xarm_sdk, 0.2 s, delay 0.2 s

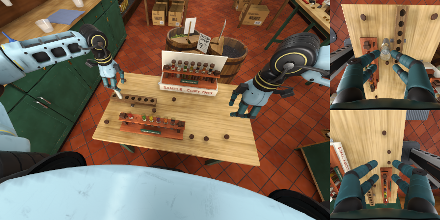R 384 -220 312, 0 0 -100, -100 2 0, 30, tips 19 -23 131, 19 23 131, -19 23 131, -19 -23 131. L 478 308 252, 0 1 -100, 100 0 0, 20, tips 19 19 131, 19 -17 132, -19 -27 131, -19 26 131. Base. Head 9 59. Camera 120 11 687, 50 8 -86, 16 -99 0
right.set_servo_cartesian([383.9, -220.5, 311.8, 180.0, -0.1, -90.9])
right.set_gripper_position(229)
right.move_thumb(18.5, -23.1, 130.9)
right.move_index(18.6, 23.2, 131.1)
right.move_middle(-18.6, 23.0, 131.2)
right.move_ring(-18.6, -22.8, 131.0)
left.set_servo_cartesian([477.5, 307.9, 252.1, -179.8, -0.4, 90.0])
left.set_gripper_position(148)
left.move_thumb(18.6, 18.8, 130.9)
left.move_index(18.6, -16.9, 132.0)
left.move_middle(-18.6, -26.5, 131.0)
left.move_ring(-18.6, 26.4, 131.2)
base.move(0.0, 0.0, 0.0)
head.move(9.1, 59.4)

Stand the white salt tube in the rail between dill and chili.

right.set_servo_cartesian([384.0, -220.5, 311.8, 180.0, -0.1, -90.9])
right.set_gripper_position(225)
right.move_thumb(18.5, -22.9, 130.9)
right.move_index(18.6, 23.6, 131.3)
right.move_middle(-18.6, 22.4, 130.4)
right.move_ring(-18.6, -22.4, 130.4)
left.set_servo_cartesian([407.5, 215.2, 273.8, -178.3, -0.2, 90.0])
left.set_gripper_position(36)
left.move_thumb(18.6, 11.9, 128.6)
left.move_index(18.6, -5.2, 128.0)
left.move_middle(-18.6, -26.7, 131.0)
left.move_ring(-18.6, 26.5, 131.1)
base.move(-0.1, 0.2, 0.0)
head.move(9.2, 59.4)
